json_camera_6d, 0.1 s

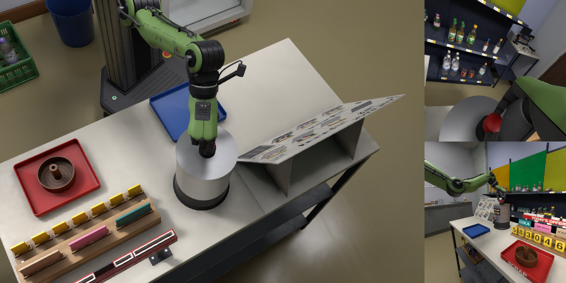R -9 4 1074, 0 48 88, -7 87 -48, 14, tips 15 27 124, 15 68 125, 7 44 64, -10 42 56. Base. Camera 2058, 9 -47 -88
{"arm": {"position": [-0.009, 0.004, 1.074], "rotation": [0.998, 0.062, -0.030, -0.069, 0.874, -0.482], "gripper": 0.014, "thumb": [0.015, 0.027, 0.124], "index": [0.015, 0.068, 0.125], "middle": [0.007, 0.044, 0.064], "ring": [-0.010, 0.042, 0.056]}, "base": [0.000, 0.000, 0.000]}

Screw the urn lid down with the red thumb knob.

{"arm": {"position": [-0.011, 0.002, 1.076], "rotation": [0.877, 0.170, -0.448, -0.393, 0.792, -0.468], "gripper": 0.000, "thumb": [0.017, 0.041, 0.120], "index": [0.017, 0.050, 0.120], "middle": [0.007, 0.044, 0.063], "ring": [-0.010, 0.043, 0.056]}, "base": [0.000, 0.000, 0.000]}
